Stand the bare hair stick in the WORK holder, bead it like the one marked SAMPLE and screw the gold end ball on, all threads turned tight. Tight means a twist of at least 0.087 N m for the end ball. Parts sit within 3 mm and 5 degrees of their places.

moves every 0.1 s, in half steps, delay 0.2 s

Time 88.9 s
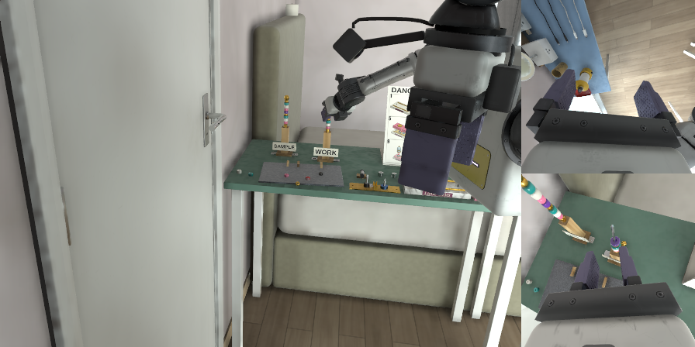C521 R560608657472564572593500536034e643538612 L544540354495600499556504583094e623506327

R424544435494484498500
R418546438496482499500
R420546440496482499500
R421548438497484497500
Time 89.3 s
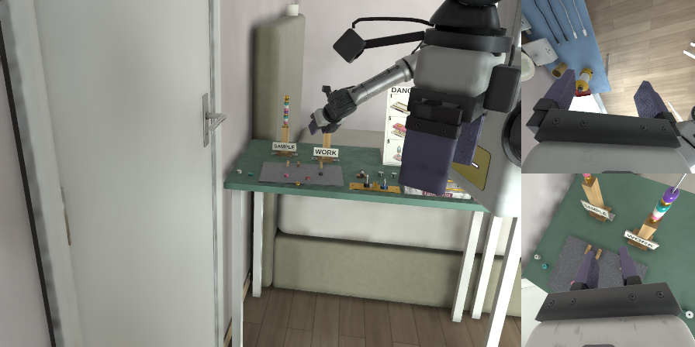C521 R546615645466566567589500546034e630543617 L544540354495600499556504583094e623506327

R424548441496484496500e419530516
R435550447494484498500
R446548458496486499500
R463548470499490499500
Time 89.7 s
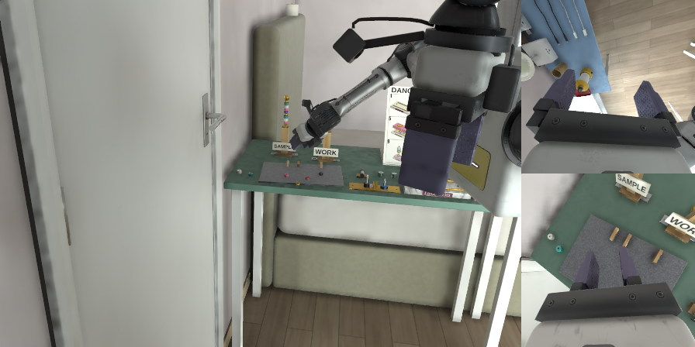C521 R530625632460569560583499556034e613549620 L544540354495600499556504583094e623506327

R472544478499492499500
R487540488
R494534495497496500500
R499522499
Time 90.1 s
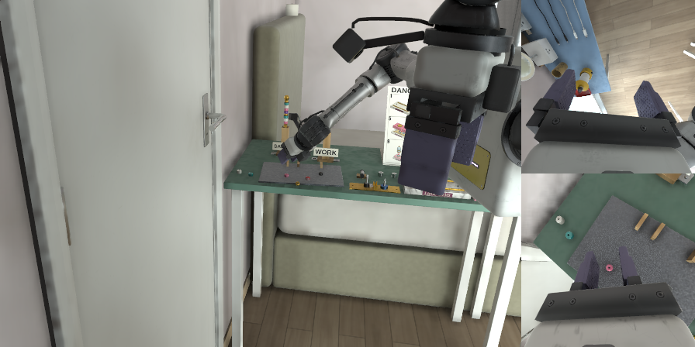C521 R522635626456570556579500562034e602551620 L544540354495600499556504583094e623506327

hold
R500502500
R500500500
hold
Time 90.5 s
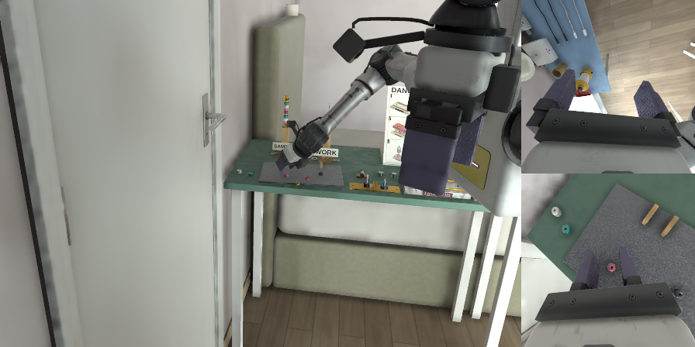C521 R522639626455571555578500563034e601552620 L544540354495600499556504583094e623506327

hold
R500512500
R501524499
R501526499
R501522499
hold
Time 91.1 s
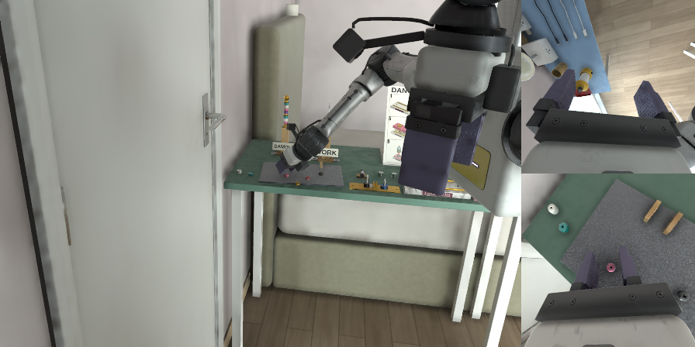C521 R522643626455570555578500563034e598553620 L544540354495600499556504583094e623506327

R500504500
hold
R500500500500500500466
R500502500
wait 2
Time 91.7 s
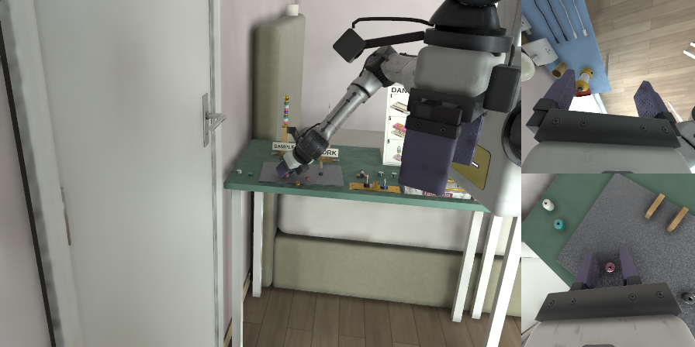C521 R522644626455570555578500563034e597553620 L544540354495600499556504583094e623506327

hold
hold
hold
hold
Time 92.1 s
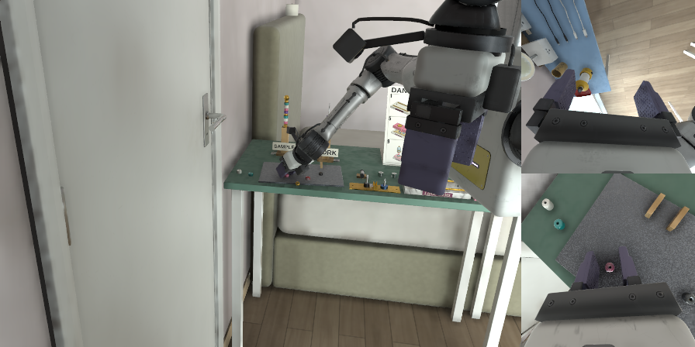C521 R522644626455570555578500563025e597553620 L544540354495600499556504583094e623506327

hold
hold
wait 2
R503478503500502500500
R506454508500504500500
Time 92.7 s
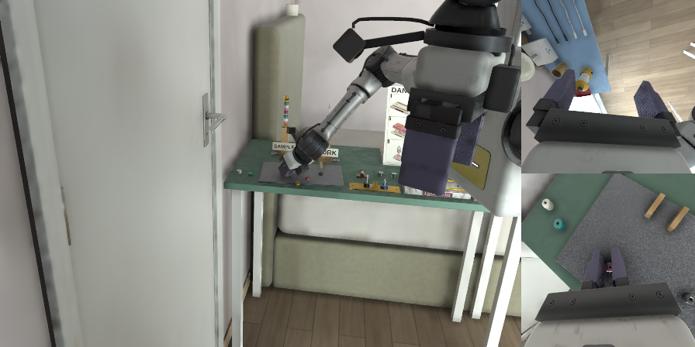C521 R522644626455570555578500563014e597553620 L544540354495600499556504583094e623506327

R518432524500508500500
R532422542500510500500e579478501
R544418553500514500500e589480496
R549422559500516500500
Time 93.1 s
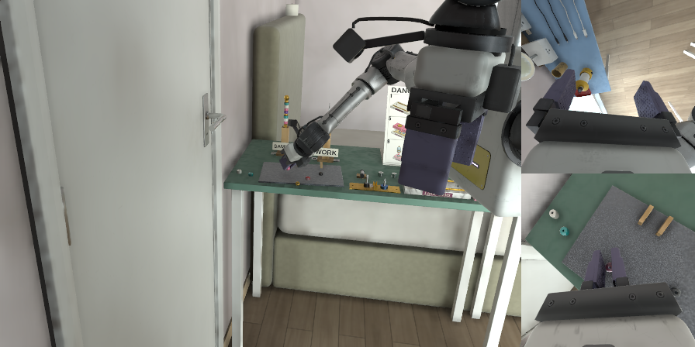C521 R525634629458571557580500560014e608550621 L544540354495600499556504583094e623506327

R551426564500516500500
R551428566501516499500
R552428565501516499500
R552428565501516501500e563484483
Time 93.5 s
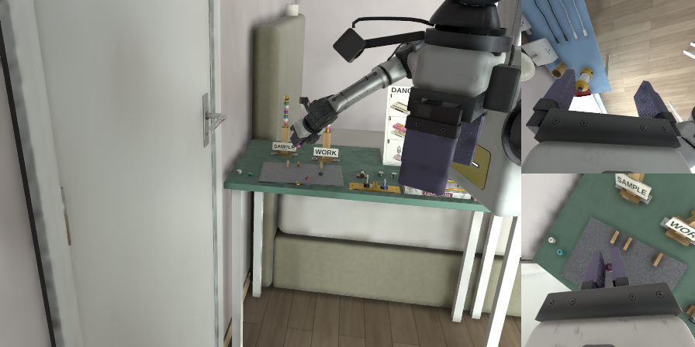C521 R535618641464571561586500551014e624545618 L544540354495600499556504583094e623506327

R554428566501516501500
R555430565500516500500
R552432565500514500500
R551438564500514500500e536484484
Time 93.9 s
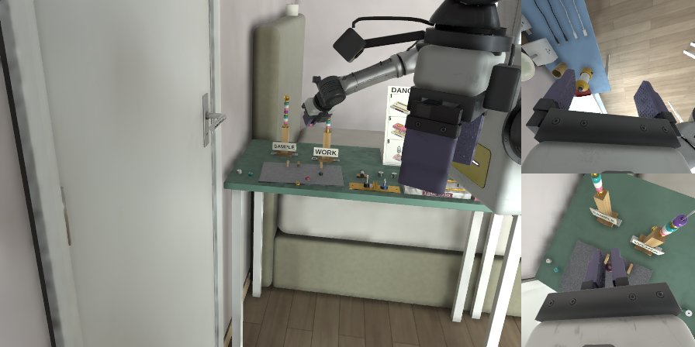C521 R547601657472571565592500539014e636540615 L544540354495600499556504583094e623506327

R544452555500512500500
R537468543500510500500
R529480537501508501500
R528492535
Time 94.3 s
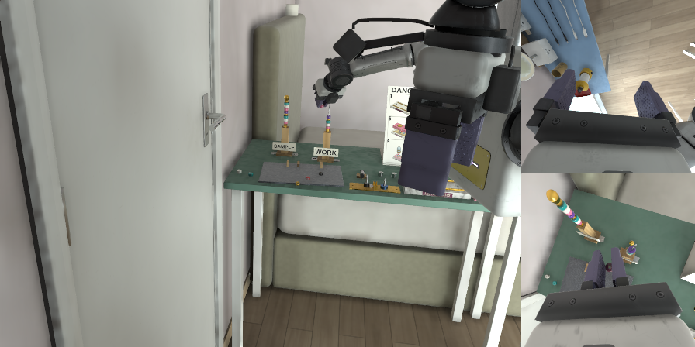C521 R556591667477571567595500532014e642537612 L544540354495600499556504583094e623506327

R524498530501504499500
R521502524
R512504516500502500500
hold
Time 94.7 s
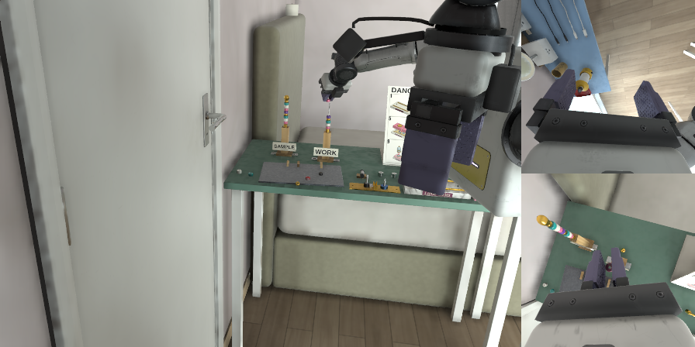C521 R561590674480570568596500528014e643536611 L544540354495600499556504583094e623506327

hold
R500500500
hold
hold
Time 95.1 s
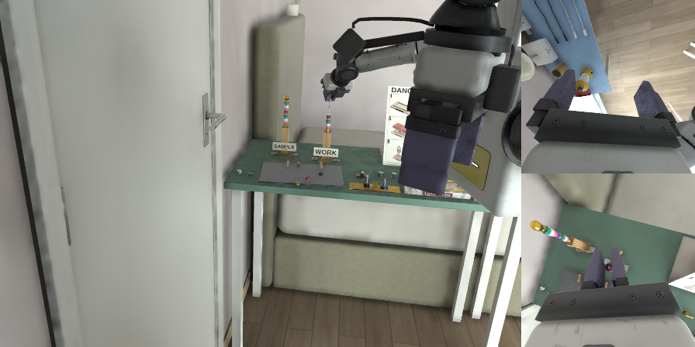C521 R563590675480570568596500528014e644536611 L544540354495600499556504583094e623506327

R500502500
R500504500e503506500
R500506500e501512501
R500508500e499506501
R500510500
R500512500
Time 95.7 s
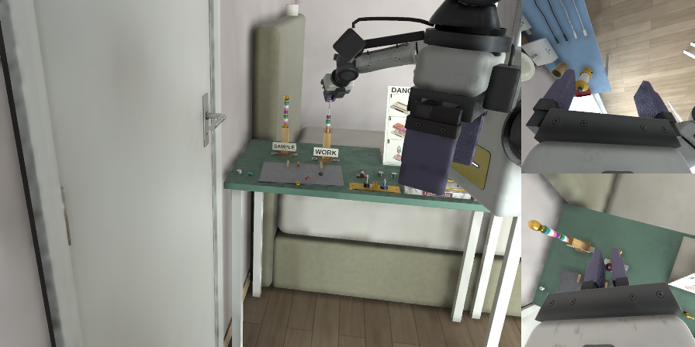C521 R563591675480570568596500528014e644537611 L544540354495600499556504583094e623506327

R500520500
R500528500
R500534500
R500538500
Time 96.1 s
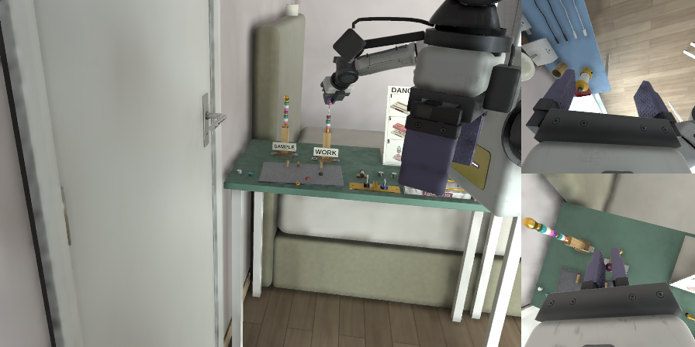C521 R563594675480570568596500528014e643538612 L544540354495600499556504583094e623506327

R497532500e493514505
R500524500500500500520
R500512500
R500506500
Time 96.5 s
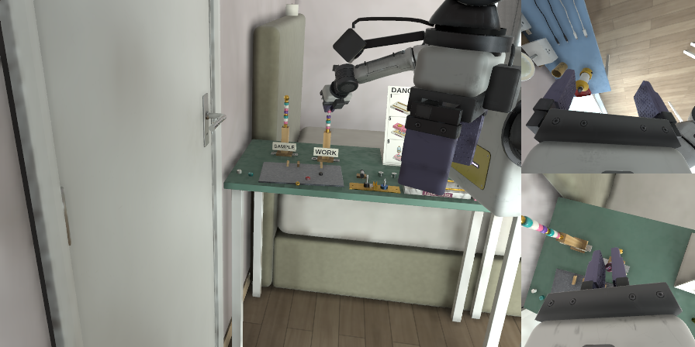C521 R562601675480570568596500528014e641540613 L544540354495600499556504583094e623506327

hold
hold
hold
hold
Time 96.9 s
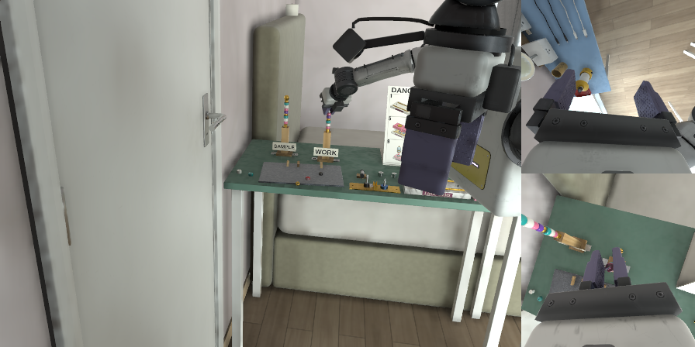C521 R562603675480570568596500528026e641540613 L544540354495600499556504583094e623506327

hold
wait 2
R506496478500498500500
R511494454500496500500
R511496424500492500500e537496482
